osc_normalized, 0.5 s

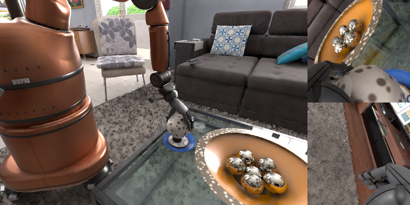R 429 17 585, 0 0 -100, 100 0 0, 81, tips 13 -10 103, 18 89 104, 3 90 105, -11 90 102. L 196 600 461, 0 0 -100, -71 -71 0, 81, tips 13 16 101, 18 -94 101, 3 -93 104, -10 -89 102. Camera 729 413 849, -88 13 -45, 15 99 -1

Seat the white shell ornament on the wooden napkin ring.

[0.000, 0.000, 0.000, 0.000, 0.000, 0.000, -1.00, 0.000, 0.000, 0.000, 0.000, 0.000, 0.000, 0.000, 0.000, 0.000, 0.000, 0.000, 0.000, 0.000, 0.000, 0.000, 0.000, 0.000, 0.000, -1.00, -0.008, 0.094, -0.061, 0.001, -0.096, -0.069, -0.002, -0.109, -0.077, -0.002, -0.108, -0.069]
